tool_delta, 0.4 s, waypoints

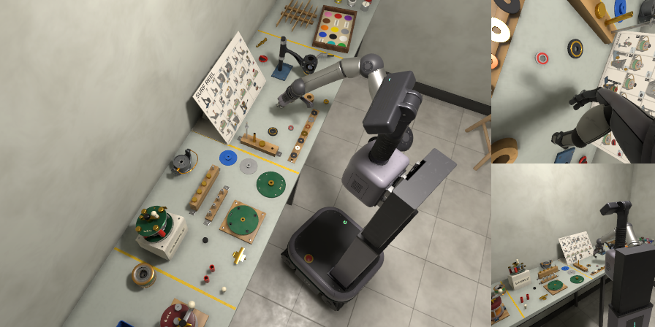R 201 1438 1152, 30 75 59, -85 49 -20, 56, tips 13 5 104, 20 73 105, 5 73 105, -8 34 55. Base. Camera 1515, 0 87 50, 100 0 0

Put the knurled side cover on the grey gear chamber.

R550571454458538503500t500500500m500500500r500500500 B500500500
